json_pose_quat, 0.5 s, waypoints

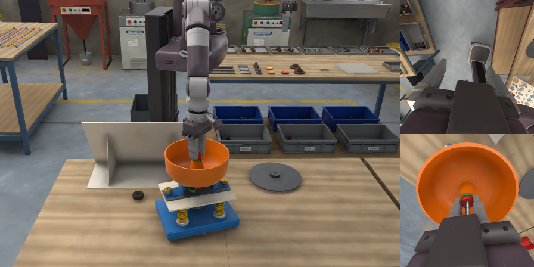R 183 -667 261, 0 0 -100, 37 93 0, 29. L 399 300 481, 0 0 -100, 0 -100 0, 94. Base. Camera 443 -1801 914, -19 87 -45, 97 22 2
{"right": {"position": [0.183, -0.667, 0.261], "rotation": [0.001, -0.190, -0.982, -0.001], "gripper": 0.029}, "left": {"position": [0.399, 0.300, 0.481], "rotation": [0.001, -1.000, 0.000, 0.001], "gripper": 0.094}, "base": [0.000, 0.000, 0.000]}

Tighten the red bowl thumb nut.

{"right": {"rotation": [0.002, -0.333, -0.943, -0.001], "gripper": 0.000}, "left": {"position": [0.400, 0.300, 0.481]}}
